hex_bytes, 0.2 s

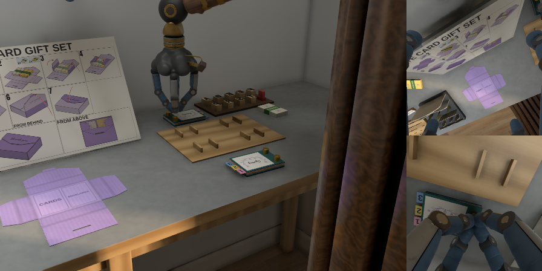R -85 411 1156, -1 100 2, -100 -1 -3, 0, tips 0 -11 178, 12 -1 178, 0 9 178, -12 0 178. L -364 66 977, 0 100 5, 67 -3 74, 195, tips 0 110 179, 110 0 179, 0 -110 179, -110 0 179. Camera 470, 0 40 92, 100 0 0

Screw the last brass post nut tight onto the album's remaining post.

89A78561777572970FB868007288268D38028098098E483874A80680A7ED7F97F18008007FF000800800800800800800800800800800800800
